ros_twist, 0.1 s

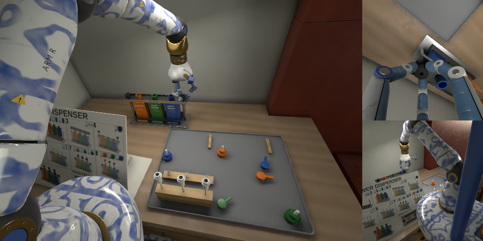R 624 -100 147, 0 0 -100, -11 99 0, 20, tips 0 -19 146, 15 6 146, -17 10 146. Base. Camera 65 -242 538, 71 21 -68, 20 -98 -9

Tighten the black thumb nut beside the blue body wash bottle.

twist: {linear: {x: 0.000, y: -0.004, z: -0.004}, angular: {x: 0.00, y: 0.00, z: -2.15}}
gripper: {position: 0.004}
thumb: {thumb_x: 0.000, thumb_y: 0.000, thumb_z: 0.000}
index: {index_x: 0.000, index_y: 0.000, index_z: 0.000}
middle: {middle_x: 0.000, middle_y: 0.000, middle_z: 0.000}
cmd_vel: {linear: {x: 0.000, y: 0.000}, angular: {z: 0.00}}
